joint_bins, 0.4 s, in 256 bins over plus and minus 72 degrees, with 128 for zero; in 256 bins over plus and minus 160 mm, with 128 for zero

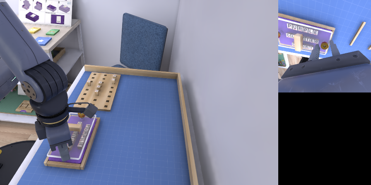R joints 25 49 88 0 43 125, 482 -192 64, 0 0 -100, 51 -86 0, 36. Torso joints 538. Base. Camera 689 -509 518, -4 80 -60, 100 8 5

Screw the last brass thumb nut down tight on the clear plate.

128 119 128 128 138 128 84 128 128 128 128
